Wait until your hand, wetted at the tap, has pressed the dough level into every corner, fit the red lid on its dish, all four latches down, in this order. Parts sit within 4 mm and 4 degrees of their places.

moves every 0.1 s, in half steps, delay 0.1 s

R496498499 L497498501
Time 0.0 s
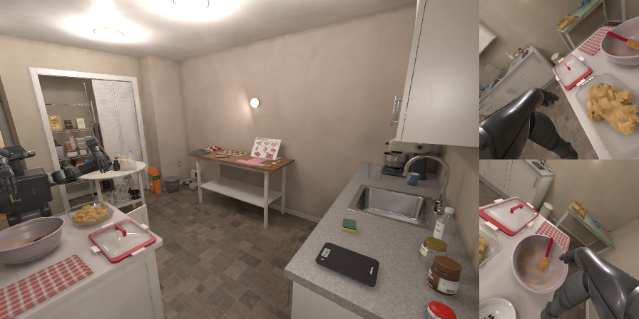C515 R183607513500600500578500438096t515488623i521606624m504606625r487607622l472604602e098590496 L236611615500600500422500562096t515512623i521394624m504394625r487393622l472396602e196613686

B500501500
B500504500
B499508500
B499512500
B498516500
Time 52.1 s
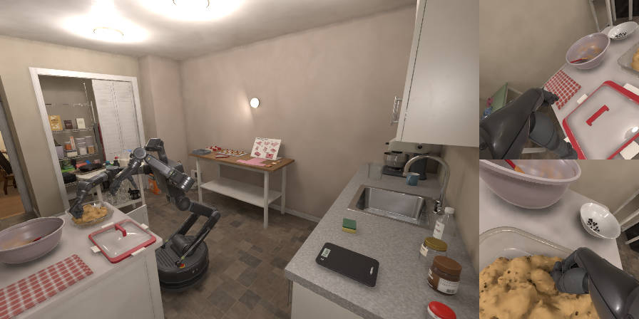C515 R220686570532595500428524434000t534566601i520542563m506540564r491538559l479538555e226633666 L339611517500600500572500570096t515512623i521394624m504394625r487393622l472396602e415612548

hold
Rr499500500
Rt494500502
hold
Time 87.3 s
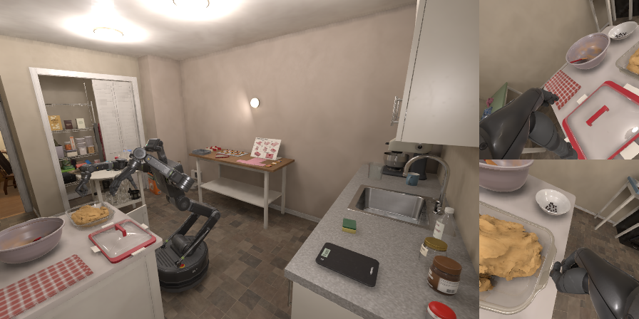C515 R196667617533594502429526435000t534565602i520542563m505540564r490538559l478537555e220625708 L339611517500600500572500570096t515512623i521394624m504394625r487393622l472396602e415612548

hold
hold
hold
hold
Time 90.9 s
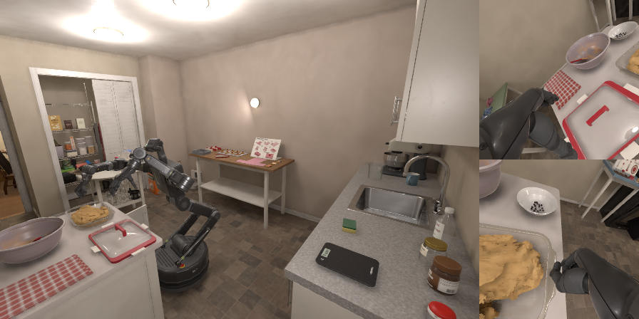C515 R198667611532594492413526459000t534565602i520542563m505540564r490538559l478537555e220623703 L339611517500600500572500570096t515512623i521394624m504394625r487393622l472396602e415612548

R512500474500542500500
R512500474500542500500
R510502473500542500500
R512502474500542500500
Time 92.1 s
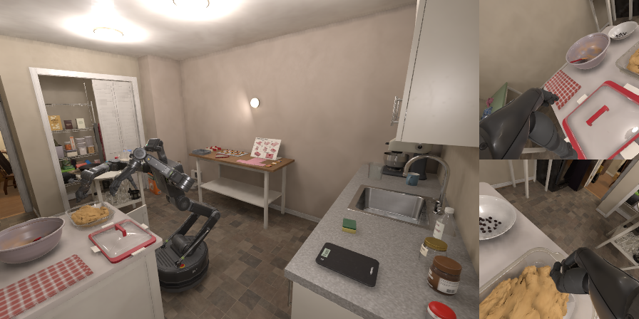C515 R204670594515594470412526539000t534565602i520542563m505540564r490538559l478537555e223619678 L339612517500600500572500570096t515512623i521394624m504394625r487393622l472396602e415612548

R509572489500524500500
R507588500
R507584507500504500500
R510562514
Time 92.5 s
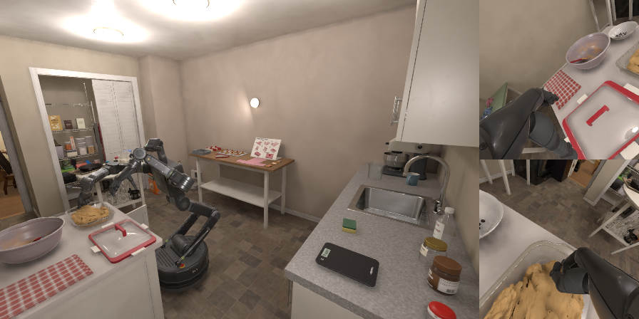C515 R206682591509594469420526554000t534565602i520542563m505540564r490538559l478537555e225625671 L339612517500600500572500570096t515512623i521394624m504394625r487393622l472396602e415612548

R512546518
R513538520
R512536522t498499503m500501502
R510534521
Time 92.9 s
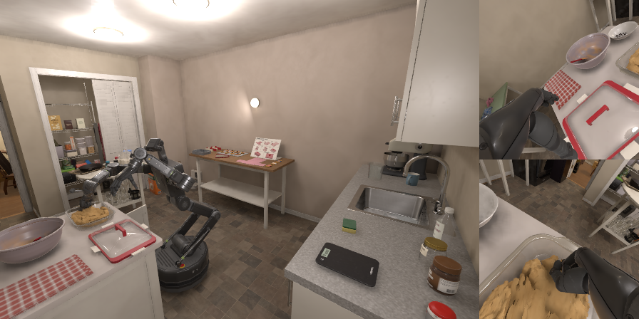C515 R207687592508595469420524554000t536567599i521542563m505539562r490537558l478537555e224627672 L339612517500600500572500570096t515512623i521394624m504394625r487393622l472396602e415612548

R511532519t497498504m500502503
Rt496497505
R507522514m501502504l501501500
R504482512t495497506
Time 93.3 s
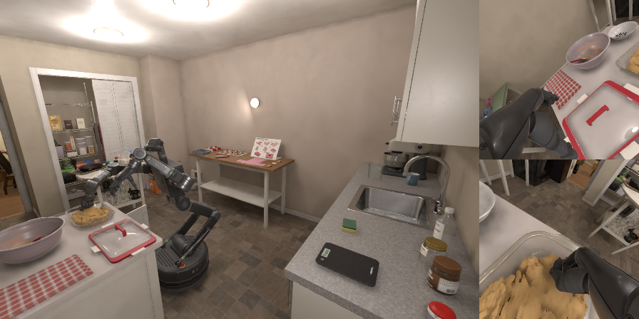C515 R209687594507595469419524554000t536567599i521542563m505540562r490537558l478537555e224627673 L339612517500600500572500570096t515512623i521394624m504394625r487393622l472396602e415612548

R504446512t495496506m501502504r501501501
R509460515
R514498514t499500500m500500499
R517544514t501502498r499500500
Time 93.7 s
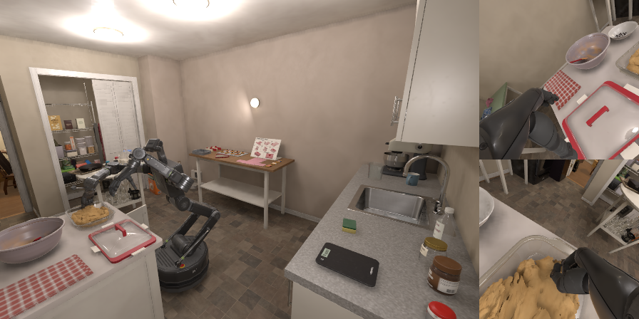C515 R209681595509595469420525555000t532563605i520542563m506542566r491538559l479538555e223624675 L338611517500600500572500570096t515512623i521394624m504394625r487393622l472396602e415612548

R509554511t502502497m499499498
R510544514t501501498
R511540517t500501499
R512534518t499500501
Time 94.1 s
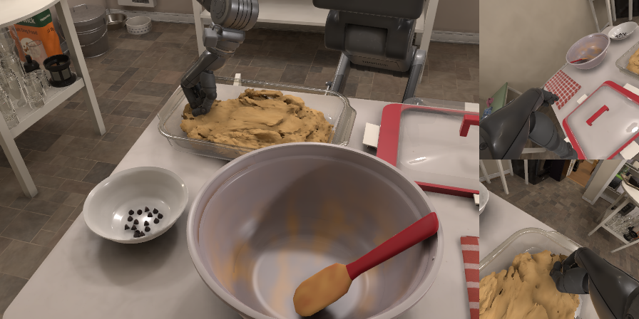C540 R477637452518594473406525524000t535565600i521542563m505540564r490538559l479538555e461577530 L625561420500600500544500590096t515512623i521394624m504394625r487393622l472396602e686562474

R504532522t498500502
R504530522m501500501
R506530521t496499504
R503528518t495499505
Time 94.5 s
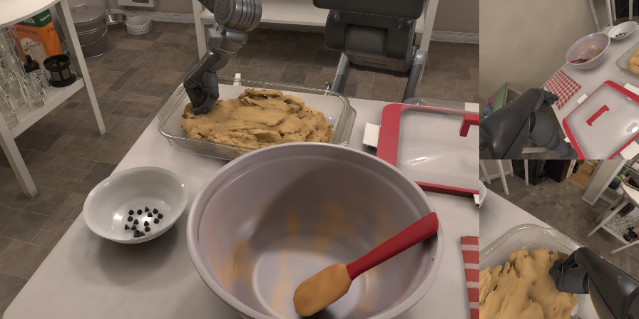C540 R478638454518595473406524523000t537567598i521542563m505540563r490538559l479538555e460578531 L624562419500600500544500590096t515512623i521394624m504394625r487393622l472396602e686562474

R502520516t495498505
R502480513t495498506
R501442512t494497506r501500500
R500438507t494498505
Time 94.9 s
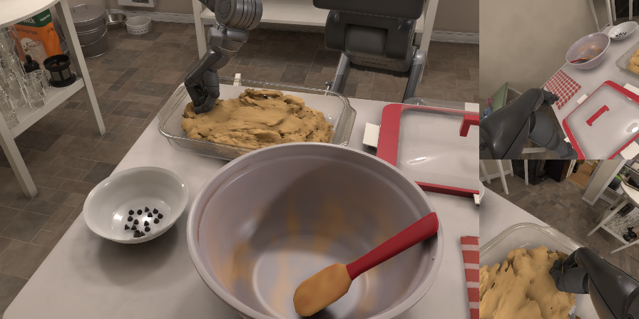C540 R479637455518595474406525523000t536566600i521542563m506540564r490538559l479538555e460577532 L624562419500600500544500590096t515512623i521394624m504394625r487393622l472396602e686562474

R501460504t499500500
Rt501501498r499500500
Rt502501498r499500500
Rt501501498
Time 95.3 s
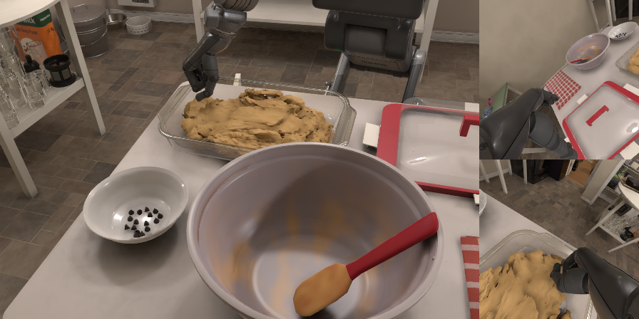C540 R479629456520594474406526524000t533564604i520542563m506540564r491538559l479538555e459574533 L624561419500600500544500590096t515512623i521394624m504394625r487393622l472396602e686562474

Rt500501498l500499500
Rt500501498
hold
hold
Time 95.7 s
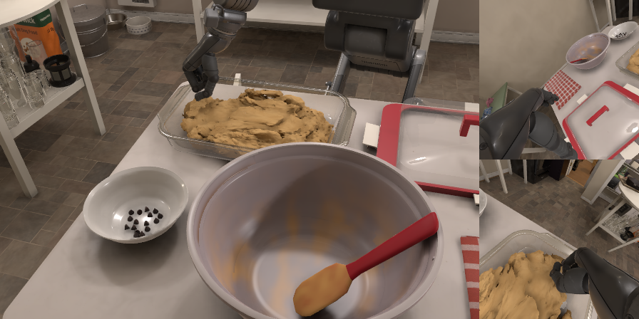C540 R479629456520594474407526524000t534565602i520542563m506540564r490538559l478537555e459574533 L624561419500600500544500590096t515512623i521394624m504394625r487393622l472396602e686562474

R518482504500484500500
R536466508500468500500e499476508
R543464510498458501500
R537476512500456500500
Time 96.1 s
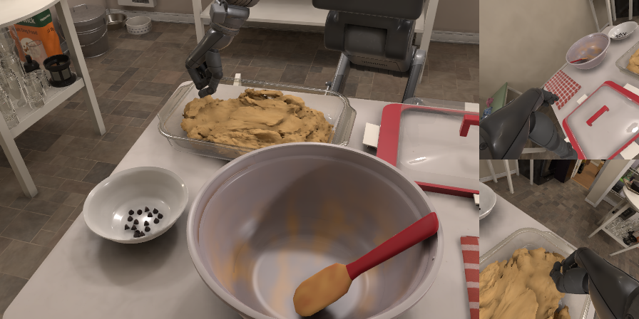C540 R482627456522594476405526515000t535565602i520542563m506540564r490538559l478537555e459572534 L624561419500600500544500590096t515512623i521394624m504394625r487393622l472396602e686562474

R531490512500456500500
R527494510499456498500
R527496510499456498500
R526496511500456500500
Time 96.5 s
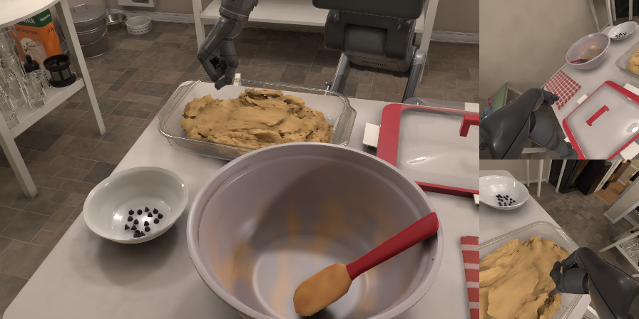C540 R489623458528594483404526487000t535565602i520542563m506540564r490538559l478537555e458570537 L624562419500600500544500590096t515512623i521394624m504394625r487393622l472396602e686562474

R527496512500456500500
R526498511500458500500
R526498511500458500500
R526498511500456500500
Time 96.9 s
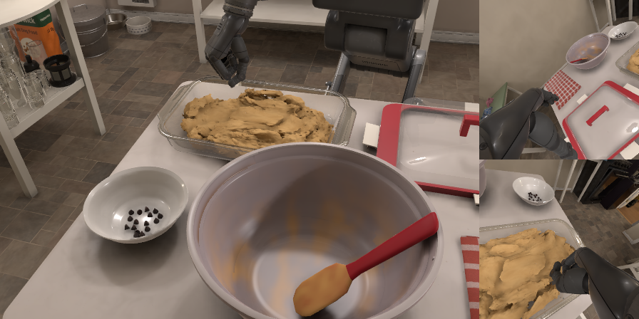C540 R495623460532595492412526460000t535565602i520542563m506540564r490538559l478537555e456571540 L624561419500600500544500590096t515512623i521394624m504394625r487393622l472396602e686562474

R527498510499456498500
R526500511499456498500
R526502511500456500500
R526502511500458500500
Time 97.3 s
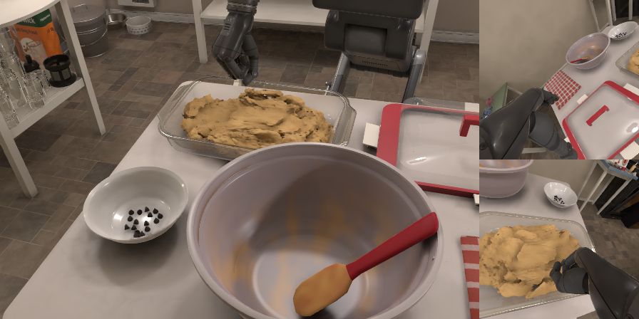C540 R500623462533594501428526436000t535565602i520542563m506540564r490538559l478537555e455572542 L624562419500600500544500590096t515512623i521394624m504394625r487393622l472396602e686562474

R527504510500458500500
R526510511499458498500
R524526512500460497500e498512501
R520546510502466499500
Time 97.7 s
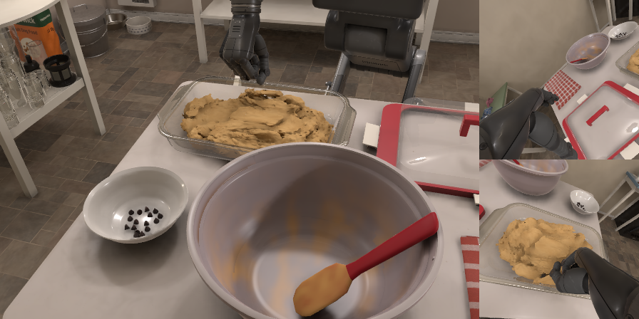C540 R505624464531595510449526418000t535565602i520542563m506540564r490538559l478537555e454574543 L624562419500600500544500590096t515512623i521394624m504394625r487393622l472396602e686562474

R507570510500478500500
R493580508
R483562510
R481540514
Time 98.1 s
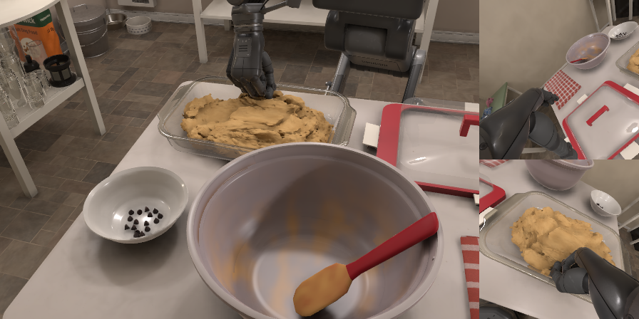C540 R507635465529595515463525411000t535566601i520542563m506540564r490538559l478537555e453579543 L624562419500600500544500590096t515512623i521394624m504394625r487393622l472396602e686562474

R478534517t498499503
R476532518t497498504
R476530518t496497504m500501501
R479528518t496496505
